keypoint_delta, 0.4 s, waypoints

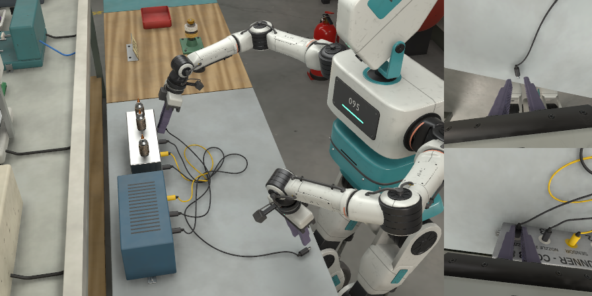R -234 1194 1620, -34 94 -6, 18 0 -98, 14. L 203 1166 1069, 28 94 20, -58 0 81, 29. Base. Camera 2052, -1 62 78, 100 1 0

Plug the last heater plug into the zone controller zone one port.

R497499499498501514503501484 L510552508500500499499500498 B500500500
